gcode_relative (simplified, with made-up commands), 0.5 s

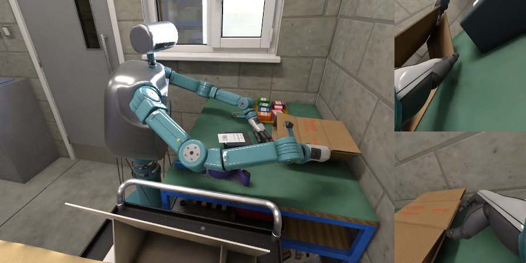R 707 -422 943, 33 76 -55, 92 -40 0, 37, tips 17 11 125, 15 82 125, 6 44 74. L 622 -123 791, 8 -18 -98, -38 90 -20, 30, tips 56 -104 75, 27 -143 97, 4 -154 102. Base. Camera 249 -1041 1409, 5 87 -49, 100 -8 -3

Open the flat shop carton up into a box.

T1 G91 G1 X31.4 Y70.8 Z38.6 A-0.4 B0.3 C2.3 S36.4
T1 M100 (thumb) -2.1 0.9 -1.2
T2 G91 G1 X0.7 Y-0.3 Z-2.5 A0.0 B0.0 C0.0 S27.8
T2 M100 (middle) 0.4 -1.0 0.2
